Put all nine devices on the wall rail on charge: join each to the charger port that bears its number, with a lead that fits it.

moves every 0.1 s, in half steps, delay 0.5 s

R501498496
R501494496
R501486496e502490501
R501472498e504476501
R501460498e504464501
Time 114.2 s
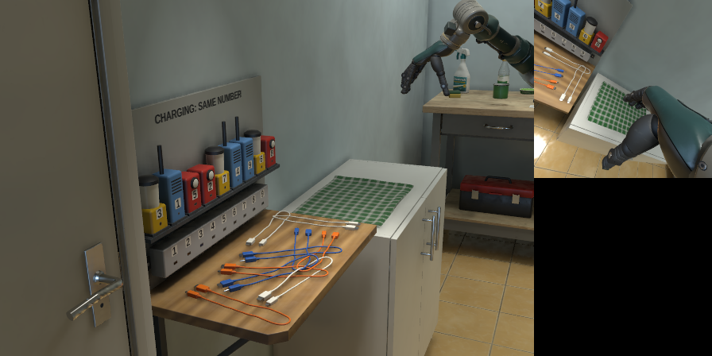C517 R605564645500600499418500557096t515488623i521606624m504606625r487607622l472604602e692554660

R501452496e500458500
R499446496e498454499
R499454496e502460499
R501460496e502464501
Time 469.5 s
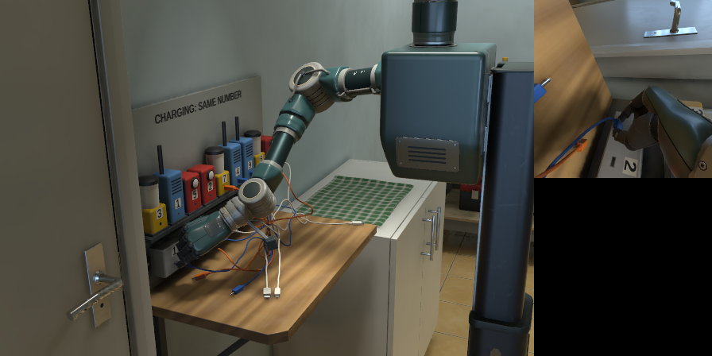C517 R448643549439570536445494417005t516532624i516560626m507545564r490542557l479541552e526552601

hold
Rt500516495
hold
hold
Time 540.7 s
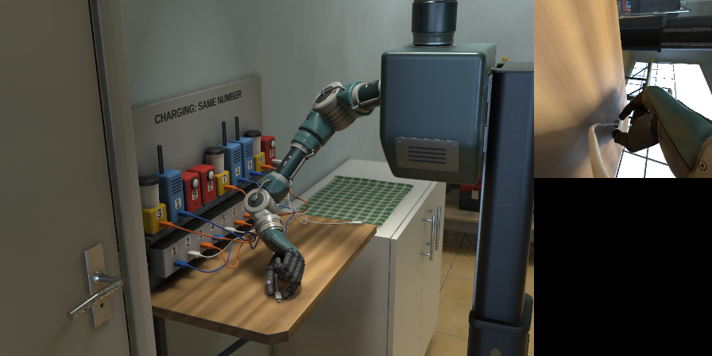C517 R501656535467567433590500456009t515531624i515565625m507543574r490540566l478539560e541566610

Rt502513496i503485494m500500498r500501498l501500498
Rt502522491i504477489m500500497r500500497
Rt503524490i505476489m500500497l501500497
Rt503524490m500500497r500500497
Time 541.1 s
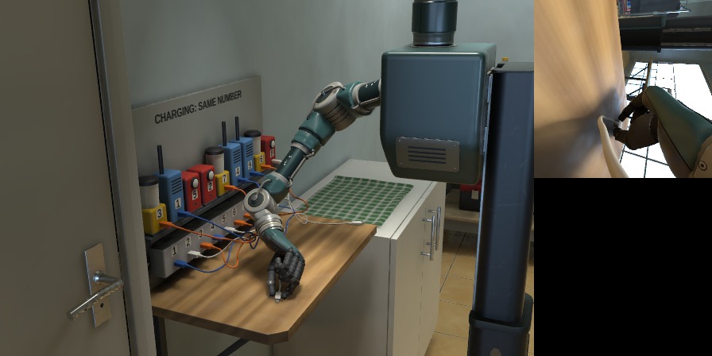C517 R501656536467567433590500456004t515534624i515561626m507543574r490540566l478539560e541566610

Rm500500497r500500497l500500497
Rt504521492i504479491m500500497r500500497
Rt504523490i505476489m500500497r500500497l500500498
Rm500500497r500500497l500501498
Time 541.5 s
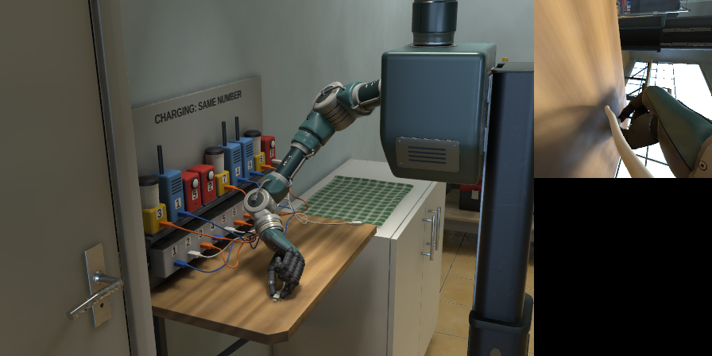C517 R501656535467567433590500456000t514536624i517558625m507543571r490540564l479539558e541566610

Ri504477490m500500497l500501498
Rm500500497r500501498l500501498
hold
hold
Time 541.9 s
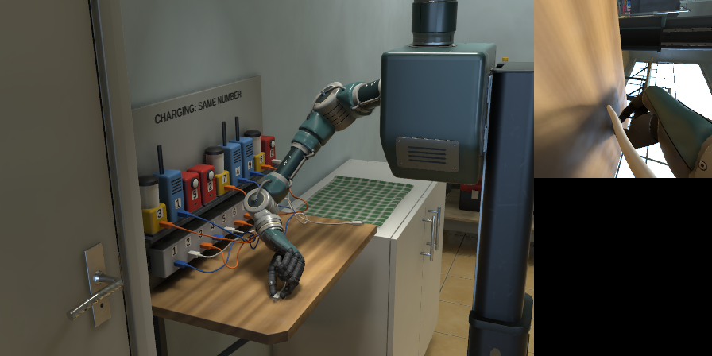C517 R501656535467567433590500456000t515536624i516558625m507544568r491540561l479540555e541566610

Ri502476489m500501499r499501499l500501499
R503502500
R503486500
R504464501t504522491r500501499
